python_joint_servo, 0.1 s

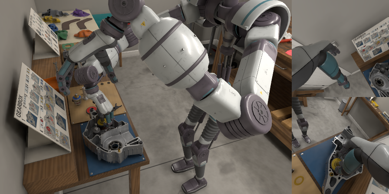R joints 70 21 -74 76 87 -78 -66, 669 22 107, 9 -20 -98, -42 88 -22, 44, tips 22 27 153, 30 91 154, 6 92 154. L joints 75 46 -36 100 54 -100 33, 729 302 521, 0 0 -100, -100 0 0, 119, tips 22 14 152, 30 -130 154, 6 -130 154. Torso joints 568. Base. Camera 773 871 895, -29 -74 -61, -94 35 3
right.servo_j([1.219, 0.366, -1.299, 1.320, 1.514, -1.369, -1.156])
right.gripper.move(0.044)
right.move_thumb(0.022, 0.027, 0.153)
right.move_index(0.030, 0.091, 0.154)
right.move_middle(0.006, 0.092, 0.154)
left.servo_j([1.308, 0.795, -0.631, 1.753, 0.949, -1.738, 0.577])
left.gripper.move(0.119)
left.move_thumb(0.022, 0.014, 0.152)
left.move_index(0.030, -0.130, 0.154)
left.move_middle(0.006, -0.130, 0.154)
torso.move(0.568)
base.move(0.000, 0.000, 0.000)

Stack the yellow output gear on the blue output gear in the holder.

right.servo_j([1.214, 0.365, -1.300, 1.316, 1.510, -1.365, -1.161])
right.gripper.move(0.049)
right.move_thumb(0.022, 0.023, 0.154)
right.move_index(0.030, 0.092, 0.155)
